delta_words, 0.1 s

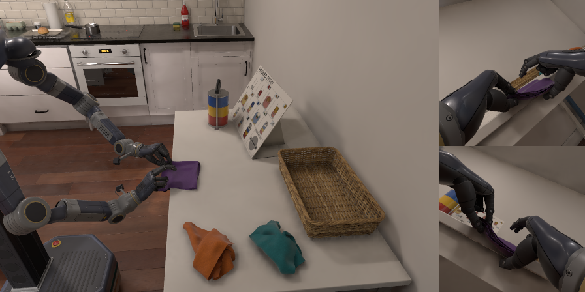R -186 756 906, 86 24 45, 22 -97 11, 78, tips 15 2 125, 24 94 126, 7 95 125, -10 40 65, -21 39 59. L -208 750 982, 76 53 -37, -47 85 23, 0, tips 15 -37 126, 24 -51 126, 6 -52 127, -10 -43 56, -22 -42 51. Base. Camera 1604, 0 55 83, 100 0 0

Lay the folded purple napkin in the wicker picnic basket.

R left 3 up 4 near 2 tipnear 1 ccw 2 tipleft 2 close 4t500502499i500497499m500495500r500500501l500500500 L right 0t502475490i496513495m499513493r500500500l501500500 B500500500
